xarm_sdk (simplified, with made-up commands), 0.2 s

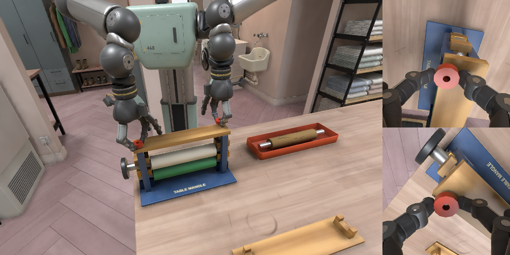R 616 15 212, 0 0 -100, -93 36 0, 21, tips 0 -21 144, 23 82 144, 0 18 146, -23 79 145. L 474 254 211, 0 -1 -100, 88 48 0, 21, tips 0 21 145, 23 -81 144, 0 -18 146, -23 -80 144. Base. Camera 1071 244 544, -85 -12 -52, -11 99 -5
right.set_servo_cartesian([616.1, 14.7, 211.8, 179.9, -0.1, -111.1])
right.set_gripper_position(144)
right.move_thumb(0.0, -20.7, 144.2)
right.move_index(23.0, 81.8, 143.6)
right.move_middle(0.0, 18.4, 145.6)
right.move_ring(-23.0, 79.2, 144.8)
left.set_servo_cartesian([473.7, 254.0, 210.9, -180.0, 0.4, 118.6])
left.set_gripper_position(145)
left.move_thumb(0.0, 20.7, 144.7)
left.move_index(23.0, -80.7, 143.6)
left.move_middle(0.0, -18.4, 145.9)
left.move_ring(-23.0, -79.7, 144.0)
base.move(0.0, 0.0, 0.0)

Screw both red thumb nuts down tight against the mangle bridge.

right.set_servo_cartesian([616.4, 15.8, 213.1, 179.9, -0.2, -138.6])
right.set_gripper_position(44)
right.move_thumb(0.0, -5.1, 138.3)
right.move_index(23.0, 79.5, 144.3)
right.move_middle(0.0, -5.2, 135.5)
right.move_ring(-23.0, 78.7, 145.0)
left.set_servo_cartesian([471.1, 256.5, 210.9, -179.9, 0.4, 91.1])
left.set_gripper_position(44)
left.move_thumb(0.0, 3.5, 138.6)
left.move_index(23.0, -78.6, 144.5)
left.move_middle(0.0, 5.5, 135.9)
left.move_ring(-23.0, -77.9, 144.8)
base.move(-0.1, -0.1, 0.0)
